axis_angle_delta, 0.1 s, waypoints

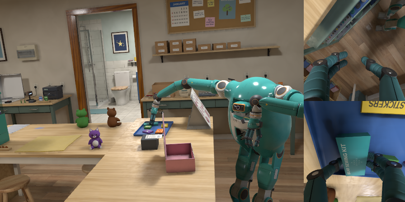R 290 -834 24, 25 -16 -95, 58 82 1, 54, tips 0 -35 145, 12 35 146, -12 35 146. L 369 256 137, 13 1 -99, -99 0 -13, 32, tips 0 25 146, 12 -24 147, -12 -25 147. Base. Camera 1637 1180 732, -55 -81 -21, -81 58 -8

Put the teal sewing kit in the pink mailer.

right position: 0.2 0.6 4.3; rotation: -0.59 0.74 0.31 0.5; gripper: 3.9; thumb: 0.0 1.1 -0.2; index: 0.0 -1.1 -0.1; middle: 0.0 -1.0 -0.1
left position: 0.0 0.0 0.0; gripper: 3.2; thumb: 0.0 0.0 0.0; index: 0.0 -0.1 0.0; middle: 0.0 0.0 0.0
base: 0.1 0.0 0.0
